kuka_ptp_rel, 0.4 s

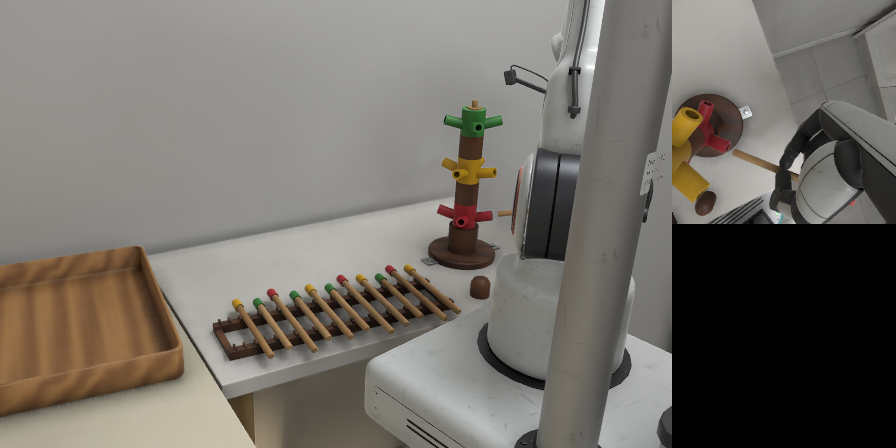R joints 56 37 87 -23 77 -8, 368 -419 110, -29 66 -70, 20 -67 -72, 0, tips 24 54 155, 26 78 157, 9 63 90, -14 61 80, -31 59 73. Torso joints 539. Base. Camera -327 658 617, 70 -59 -40, -64 -77 2

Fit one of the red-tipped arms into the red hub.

PTP_REL {A1 -0.18, A2 -0.11, A3 0.35, A4 0.13, A5 -0.28, A6 0.27}
